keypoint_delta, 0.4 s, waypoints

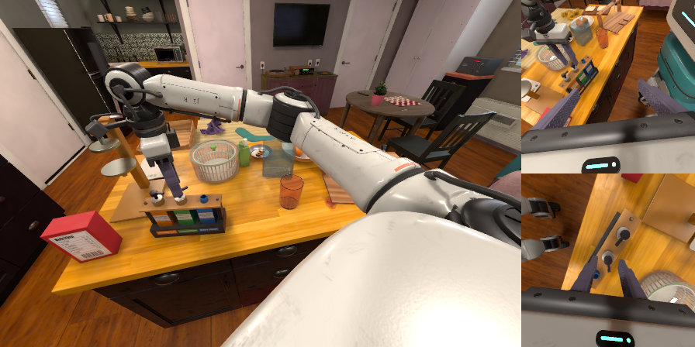R -235 338 347, 0 100 0, -47 0 89, 45. L -301 193 43, 54 66 52, 68 3 -74, 128. Base. Head -42 40. Camera 533, 0 64 77, 100 0 0

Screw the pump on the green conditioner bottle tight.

R500533500522501519477501481 E500500
